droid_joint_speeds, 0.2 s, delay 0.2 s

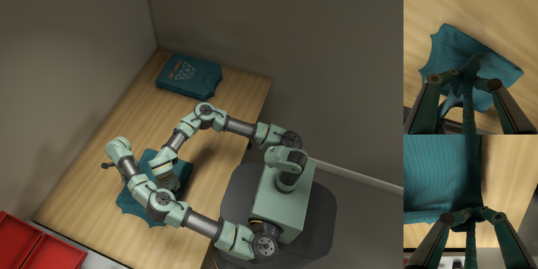R joints 103 -1 -90 82 -114 113 77, 462 87 132, -1 -1 -100, -86 52 0, 4, tips 0 -3 147, 8 8 147, -13 8 141. L joints 105 5 -106 42 -106 111 -32, 645 84 133, 0 0 -100, 85 -52 0, 1, tips 0 0 145, 15 -7 141, -2 -9 146. Torso joints 266. Base. Camera 133 463 1297, 22 -50 -84, -93 -36 -3

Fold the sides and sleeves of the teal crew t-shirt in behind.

[0.01, 0.17, 0.00, 0.18, 0.01, 0.00, 0.01, 0.80, 0.000, 0.000, 0.000, 0.000, 0.000, 0.000, 0.000, 0.000, 0.000, -0.02, -0.20, -0.02, -0.25, 0.01, 0.05, -0.07, 0.80, 0.000, 0.000, 0.000, 0.000, 0.000, 0.000, 0.000, 0.000, 0.000, 0.000, 0.000, 0.064, 0.00]
